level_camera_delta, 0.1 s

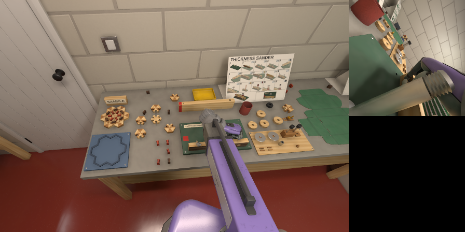R 345 784 435, 37 85 -36, 92 -39 4, 0, tips 15 35 121, 16 65 122, 7 32 74, -8 28 67, -17 31 58. Base. Camera 829, 0 80 60, 100 0 0

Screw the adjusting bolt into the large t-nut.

R502499499496500540501t500498500i500501500m500500500l501500500 B500500500
